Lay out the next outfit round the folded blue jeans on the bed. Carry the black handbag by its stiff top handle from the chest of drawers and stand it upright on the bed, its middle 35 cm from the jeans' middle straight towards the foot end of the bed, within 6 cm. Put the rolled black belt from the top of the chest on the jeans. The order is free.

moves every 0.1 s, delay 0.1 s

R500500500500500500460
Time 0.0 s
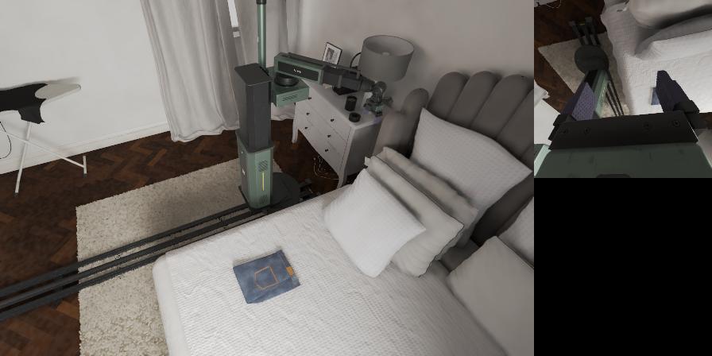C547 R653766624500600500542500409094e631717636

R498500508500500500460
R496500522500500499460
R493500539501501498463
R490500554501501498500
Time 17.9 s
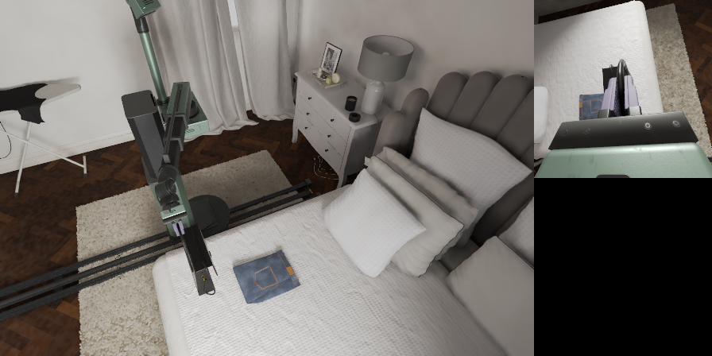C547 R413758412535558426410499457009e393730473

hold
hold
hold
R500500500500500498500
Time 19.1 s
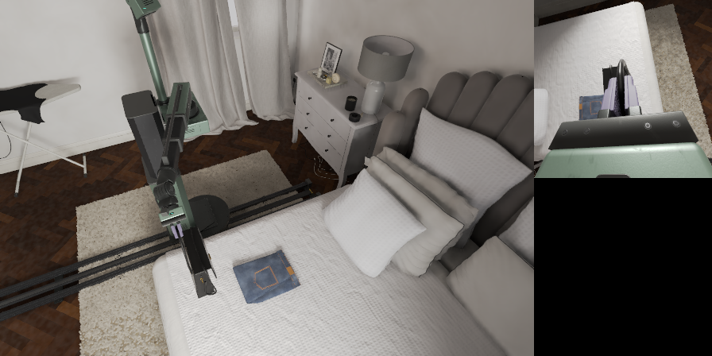C547 R412759411535558426409500458009e393731472

R499513500e500514501
R499516501e500518501
R500519501e500519501
R500522501e501521500
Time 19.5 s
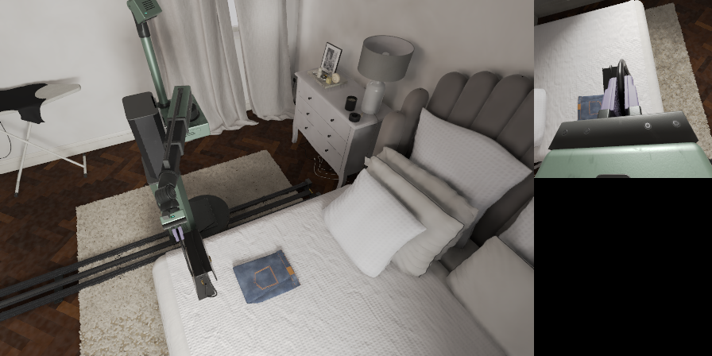C547 R412764410535558426409500458009e393736471

R500525501e501522500
R500526501e501522499
R500525501e501521500
R499525501e500521500
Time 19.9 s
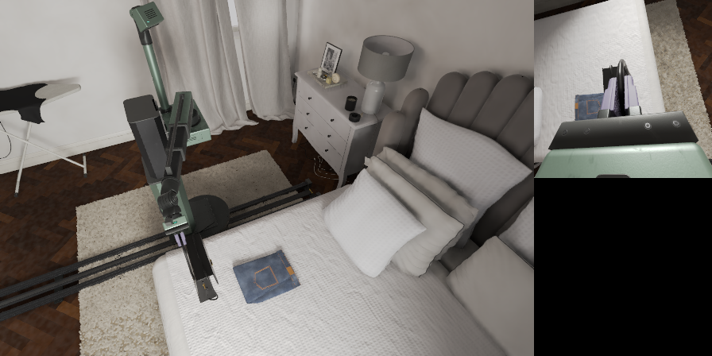C547 R412775410534559427409500458009e393746471

R499523501e500521501
R500524501e500521500
R500524501e501521500
R500524500e500521500
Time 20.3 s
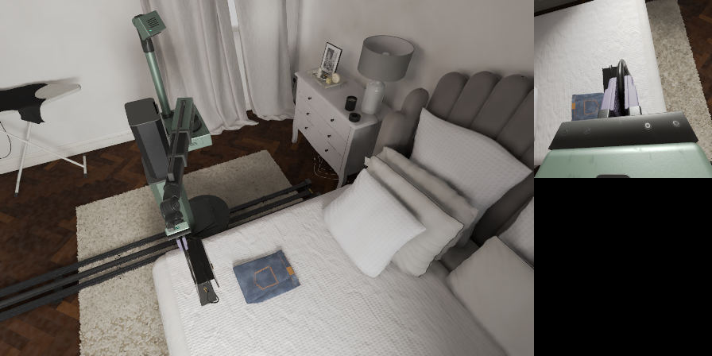C547 R412785410534559427409500458009e393756471

R499523500e500521500
R499524501e500521501
R500524501e501521501
R500524501e501521500
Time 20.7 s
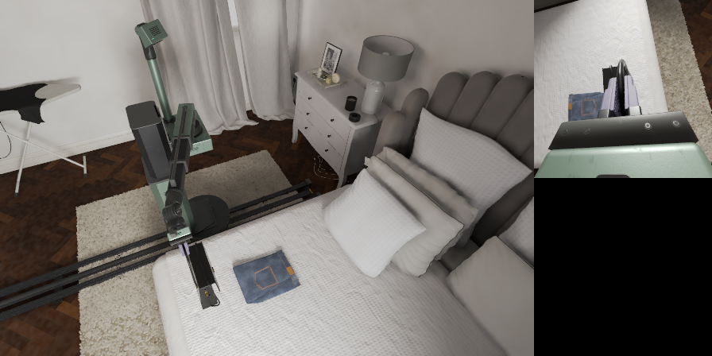C547 R412795410534558427409500458009e393766471

R500524501e501521500
R500525501e500521500
R500525501e501521500
R499523501e500521501
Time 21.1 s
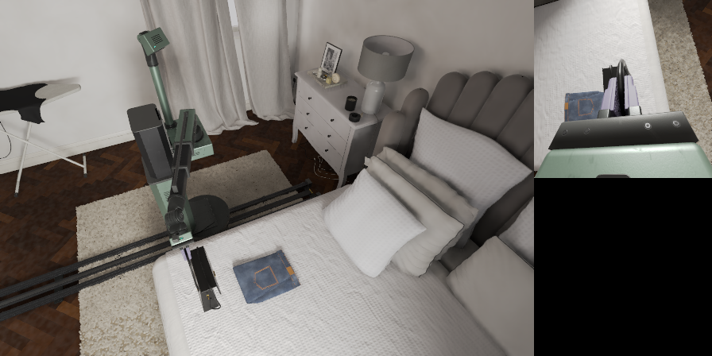C547 R412805410534559427409500458009e393776471

R499523501e500521501
R500524501e501521500
R500525500e501521500
R500524500e500521500
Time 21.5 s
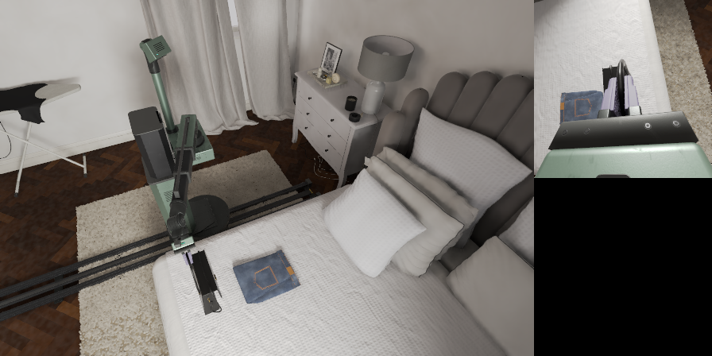C547 R412815411534559427409500458009e393786471

R499524501e500521500
R500524501e500521501
R500525501e501521500
R500524501e501521500
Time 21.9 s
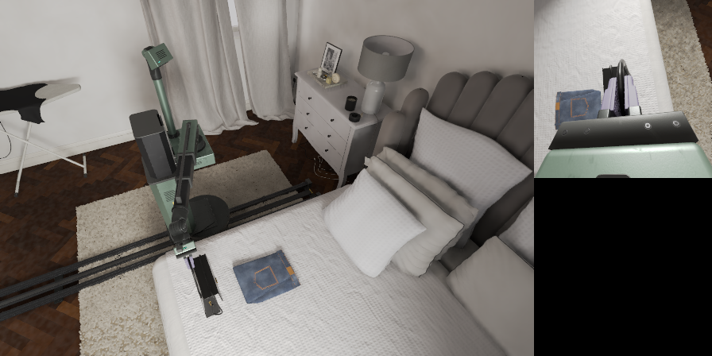C547 R412825410534559427409500458009e393796471

R499524501e500521501
R499524501e500521500
R500524500e501521500
R500524500e501521500
